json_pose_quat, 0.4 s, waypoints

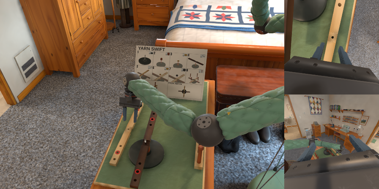R 595 -44 668, 37 93 -7, 90 -33 28, 110. L 927 405 66, -10 39 -91, 97 23 0, 46. Camera 365 1142 964, 42 -66 -62, -86 -50 -6
{"right": {"position": [0.595, -0.044, 0.668], "rotation": [0.300, -0.541, -0.493, -0.611], "gripper": 0.110}, "left": {"position": [0.927, 0.405, 0.066], "rotation": [0.164, -0.607, -0.767, -0.127], "gripper": 0.046}}

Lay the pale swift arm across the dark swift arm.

{"right": {"position": [0.595, -0.044, 0.667]}, "left": {"position": [0.923, 0.411, 0.029], "rotation": [0.161, -0.608, -0.767, -0.129]}}
